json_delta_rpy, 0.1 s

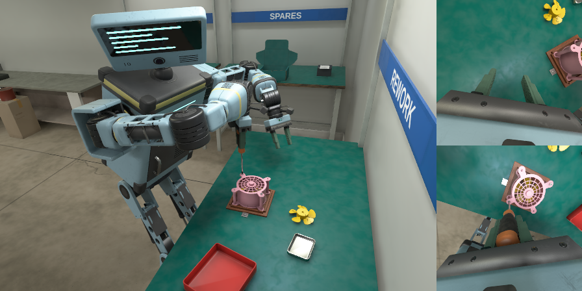R 343 103 225, -1 -3 -100, 76 -66 1, 30. L 418 340 126, 43 -22 -87, -46 -89 0, 55. Base. Camera 853 -707 751, -53 69 -49, 81 58 -6

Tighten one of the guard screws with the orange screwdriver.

{"right": {"position": {"x": -0.1, "y": 0.4, "z": 2.5}, "rotation": {"roll": 0.0, "pitch": 0.0, "yaw": 0.8}, "grip": 0.00}}
